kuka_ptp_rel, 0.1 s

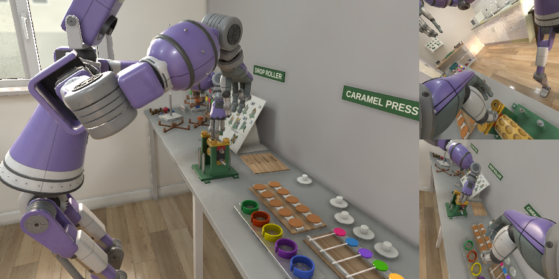R joints 142 85 -95 106 111 -78 -16, 420 -349 394, 0 0 -100, 77 64 0, 35, tips 15 22 124, 23 71 125, 6 72 125, -10 40 66. L joints 108 21 -95 66 126 -73 -78, 513 3 195, 0 -1 -100, 44 90 0, 34, tips 15 -22 125, 23 -71 125, 6 -71 125, -10 -40 66. Torso joints 473. Base. Camera 94 -1038 592, 33 88 -35, 94 -35 1

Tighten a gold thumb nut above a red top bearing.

R: GRIP(34.1)
L: PTP_REL {A1 1.12, A2 2.04, A3 -1.84, A4 3.82, A5 -1.81, A6 6.31, A7 8.71}
L: GRIP(33.9)
